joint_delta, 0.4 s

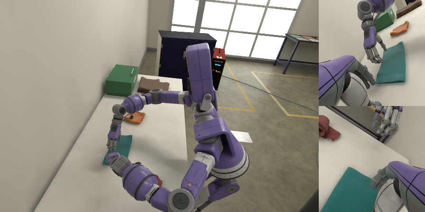R joints 98 31 -77 80 93 -62 -38, 554 -39 82, -1 -5 -100, 17 98 -5, 64, tips 15 7 124, 21 86 125, 4 86 125, -12 86 122. L joints 89 67 -69 107 101 -44 -31, 505 180 138, 11 -18 -98, -49 85 -21, 36, tips 15 -21 124, 21 -73 126, 4 -73 125, -13 -73 122. Torso joints 418. Base. Camera 318 872 991, -1 -84 -54, -99 -5 9

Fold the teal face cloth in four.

R493438498456498493465501t500500500i500500500m500500500r500500500 Lt500500500i499500500m500499500r500500500 B500500500
